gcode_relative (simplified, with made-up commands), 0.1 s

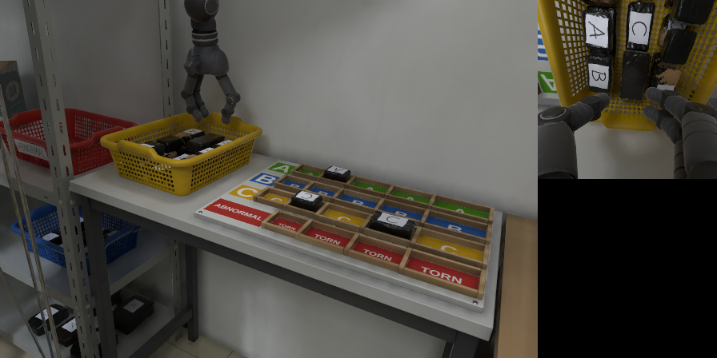R 660 -45 121, 16 2 -99, -13 99 0, 53, tips 0 -38 177, 15 37 178, -15 37 178. Base. Camera -123 -772 398, 76 52 -39, 59 -81 5

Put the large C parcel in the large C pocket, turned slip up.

G91 G1 X-0.4 Y2.7 Z-0.1 A0.1 B-0.2 C-0.8 S52.6
